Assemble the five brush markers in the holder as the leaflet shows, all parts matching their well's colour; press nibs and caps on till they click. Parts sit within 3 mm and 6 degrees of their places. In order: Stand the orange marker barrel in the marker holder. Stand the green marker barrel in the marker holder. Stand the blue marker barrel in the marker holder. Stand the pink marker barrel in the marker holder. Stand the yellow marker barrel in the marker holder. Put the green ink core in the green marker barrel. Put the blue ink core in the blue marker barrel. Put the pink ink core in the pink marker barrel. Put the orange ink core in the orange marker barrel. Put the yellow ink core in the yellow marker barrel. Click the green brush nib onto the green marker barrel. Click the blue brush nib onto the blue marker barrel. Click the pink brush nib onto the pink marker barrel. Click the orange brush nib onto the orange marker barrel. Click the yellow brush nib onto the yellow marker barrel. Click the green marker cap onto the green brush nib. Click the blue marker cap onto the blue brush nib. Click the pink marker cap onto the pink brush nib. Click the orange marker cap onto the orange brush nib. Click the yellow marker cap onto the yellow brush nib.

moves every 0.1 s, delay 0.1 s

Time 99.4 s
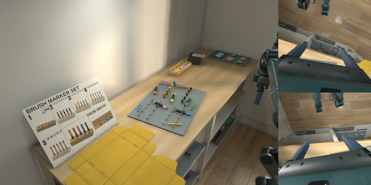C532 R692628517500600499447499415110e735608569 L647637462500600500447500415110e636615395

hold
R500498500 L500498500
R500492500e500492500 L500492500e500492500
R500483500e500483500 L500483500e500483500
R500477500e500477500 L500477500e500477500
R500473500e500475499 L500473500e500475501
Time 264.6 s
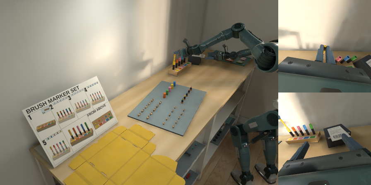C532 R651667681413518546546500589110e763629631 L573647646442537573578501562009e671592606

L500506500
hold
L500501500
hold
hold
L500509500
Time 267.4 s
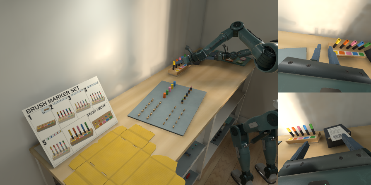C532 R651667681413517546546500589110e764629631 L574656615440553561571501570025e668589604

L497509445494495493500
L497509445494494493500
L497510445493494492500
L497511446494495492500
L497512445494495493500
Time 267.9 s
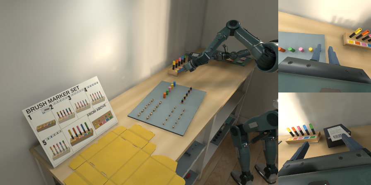C532 R651667681413518546546500589110e764629631 L573661585443567548564500577025e657586598

L498513445494494493500
L498513446494494492500
L498514447494495492500
L497516446494495492500
L497517448495494492500
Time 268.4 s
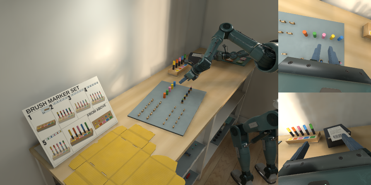C532 R651667681413518546546500589110e764629631 L571668557449579535557500582025e642588590

L498519451496495493500
L499520457496496494500
L499517468497497495500
L499513480498497497500
L499507491
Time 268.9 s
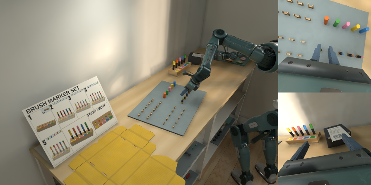C532 R651667681413518546546500589110e764629631 L570677535456586526550499586025e629595578

hold
hold
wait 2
L500507500499500500500
L500513500
L499519499
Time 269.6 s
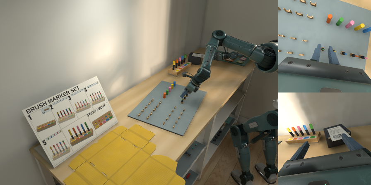C532 R651667681413518546546500589110e763629631 L570679533456587524549500587025e628597577

L499521499
L500517499
L500511500
hold
hold
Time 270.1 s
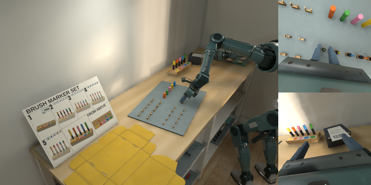C532 R651667681413518546546500589110e763629631 L570688533456587524549501587025e625601575

L501500500
L501500500500500500475
hold
hold
hold
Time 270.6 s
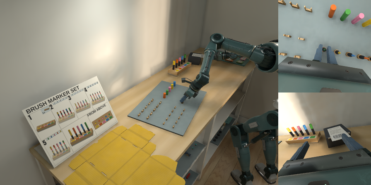C532 R651667681413518546546500589110e763629631 L570688533456587524549501587013e625601575

hold
hold
L500498500
L500495500
L500490500
L500483500
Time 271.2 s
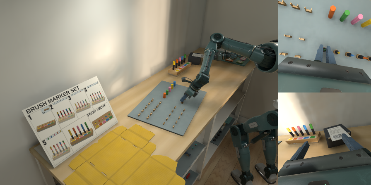C532 R651667681413518546546500589110e763629631 L570687533456587524549501587012e626601575

L500479501
L500480501
L500485500
hold
hold
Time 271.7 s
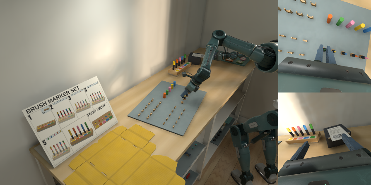C532 R651667681413518546546500589110e763629631 L570678533456587524549501587012e628597577

hold
hold
L501496507500501500500
L503492516500502500500
L506487530500503500500
L508485541500504500500
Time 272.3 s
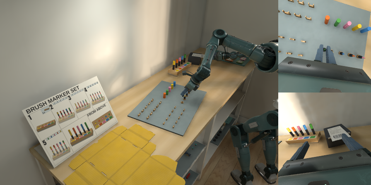C532 R651667681413518546546500589110e763629631 L571676536456587525550501586012e630595580

L510484550500505500500
L511486553500505499500
L512487555500505499500
L512488555500506500500
L511489555500506500500
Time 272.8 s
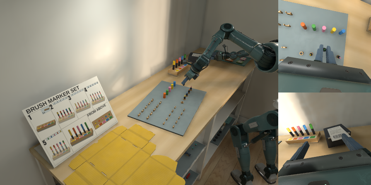C532 R651667681413518546546500589110e763629631 L576669562459587528557501582012e647589594

L511489555500506500500
L511489556500505500500
L511490555500505500500
L511490555501506500500
L512490555501506500500e527497507
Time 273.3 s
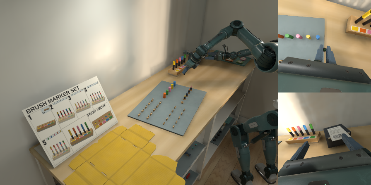C532 R651667681413518546546500589110e763629630 L582663591462587532565501576012e666587602

L512491555500505500500e524498505
L511491556500505500500
L511492556500506500500
L511492556500506500500
L511492555501505500500
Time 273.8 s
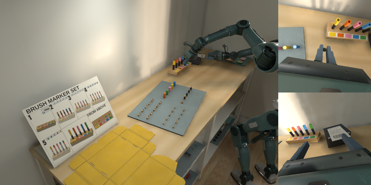C532 R651667681413518546546500589110e763629631 L588658621465587536573501569012e679588606

L511492555501505500500
L511493555500506500500e502508503
L512494556500506500500e500508502
L511494556501505500500e496510502
L511495556501505500500e492513502
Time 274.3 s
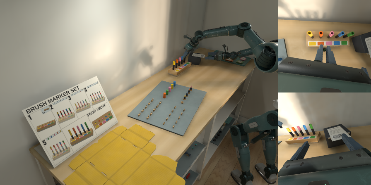C532 R651667681413518546546500589110e763629631 L595654651469587539579501561012e682592608

L511497555501506500500e486516502
L510500554501506501500e480518501
L509505547501505501500
L507509537501503500500
L503511522501502500500
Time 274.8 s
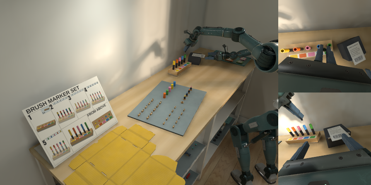C532 R651667681413518546546500589110e763629631 L601654679473587542585501553012e674601608

L501510510
hold
L500501500500500500500
hold
hold
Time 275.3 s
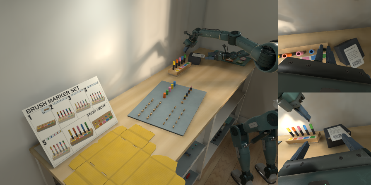C532 R651667681413518546546500589110e763629631 L602657685474586543586500551012e669606608

hold
L501506499
L502511499
L502512500
L501508500
L500507500
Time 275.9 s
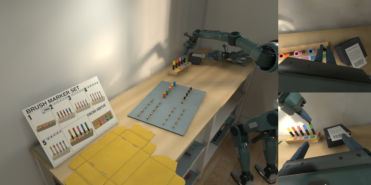C532 R651667681413518546546500589110e763629631 L603661685474586543586500551012e670608608

L500507500
L499508500
L500508500
L500508499
hold
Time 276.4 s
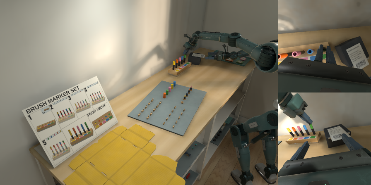C532 R651667681413517546546500589110e763629631 L603663685474586544586500551012e670609608

L500504500
L500501500
L499498500
L499495499
L500495500
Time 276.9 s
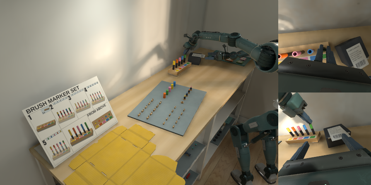C532 R651668681413518546546500589110e763629631 L603663685474586543586500551012e670609608

hold
L500500500
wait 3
L500502500
L500504500
L500504500
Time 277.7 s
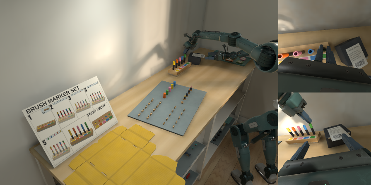C532 R651667681413518546546500589110e763629631 L603662685474586543586500551012e670609608

L500503500500500500515
L500501500500500500514
hold
hold
hold
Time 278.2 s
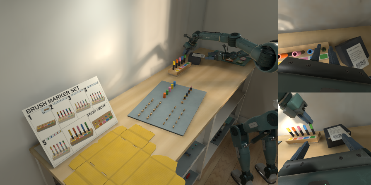C532 R651667681413518546546500589110e763629631 L603664685474586543586500551026e670609608

hold
L501495498
L501490495
L501483487500499500500e513481502
L500479478500498500500
L497482465499496500500
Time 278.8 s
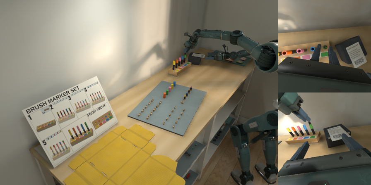C532 R651667681413518546546500589110e764629630 L603658681474586543585500552026e673605609

L495489454499495500500
L493496449500494499500e520480498
L492501447500494499500e515482497
L491504445499494500500e510485497
L491505446499494500500
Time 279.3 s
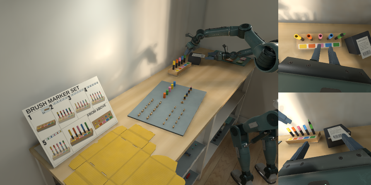C532 R651667681413517546546500589110e763629631 L599655656470586540580500560026e684594608

L491506446499494500500
L491507446500494500500
L491508447500494500500
L491508446499493499500e491492497
L491508447499493499500e487492496
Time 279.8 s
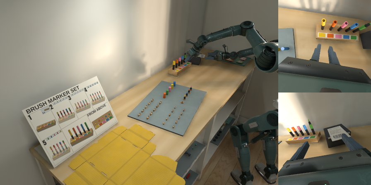C532 R651667681413517546546500589110e764629631 L594658627465586537573500569026e686589607

L491509447500494500500
L491510447500494500500
L491510447500494500500
L491512447499494500500
L491512447499494500500
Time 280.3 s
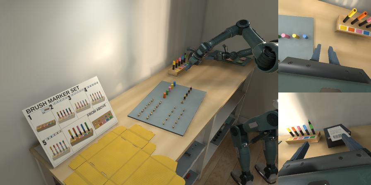C532 R651667681413518546546500589110e764629631 L590663599462586532564500577026e677587605

L491512448500494500500
L491513448500494500500
L491515448500494500500
L492516449500494500500
L492518452500494500500
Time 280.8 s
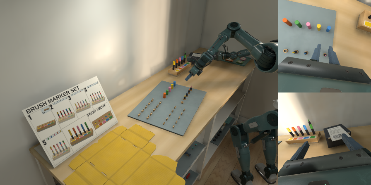C532 R651667681413518546546500589110e764629631 L585670571458587528556500583026e660590601

L493519456499494500500
L495516469
L497512481500498500500
L498506491
L499502497
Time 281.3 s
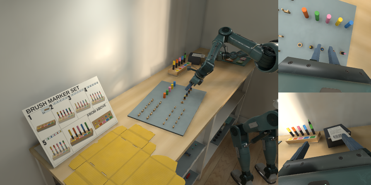C532 R651667681413518546546500589110e764629631 L582678554457587525550500587026e645596595

hold
hold
hold
L500507500
L500514500
L500520499
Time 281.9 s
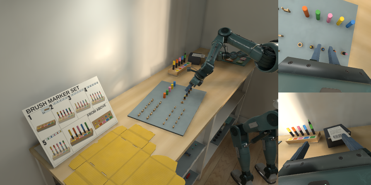C532 R651667681413518546546500589110e764629631 L582680554457587525550500587026e644597594

L500521500500499501500
L500517500
L500510500
L500504499
hold
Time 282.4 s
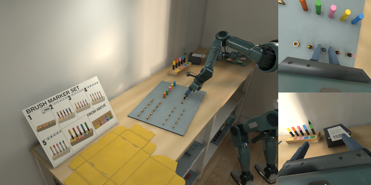C532 R651667681413518546546500589110e763629631 L582689554456586524549501587026e642603594

hold
L500500501500500500475
hold
hold
hold
hold
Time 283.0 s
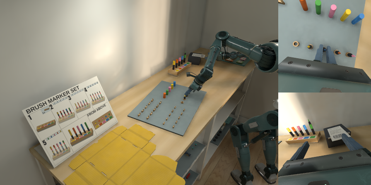C532 R651667681413518546546500589110e764629631 L582689554456586524549501587013e642603594

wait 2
L500497500
L500493500
L501486500
L501480499
L500479500
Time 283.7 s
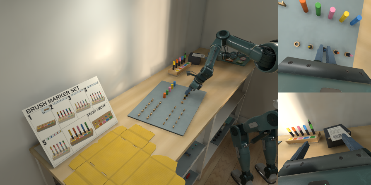C532 R651667681413518546546500589110e764629631 L582686554456586524549501587012e643601594

L500482500
L500489500
hold
hold
hold
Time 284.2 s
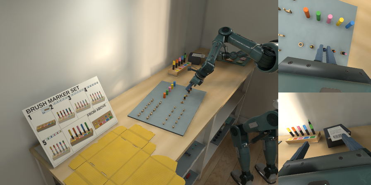C532 R651667681413518546546500589110e764629631 L582678554456586524549501587012e645596594

L500496506500501500500
L501492515500502500500
L503487528500504500500
L504484539500505500500
L505483547500506500500
L505484551500506500500
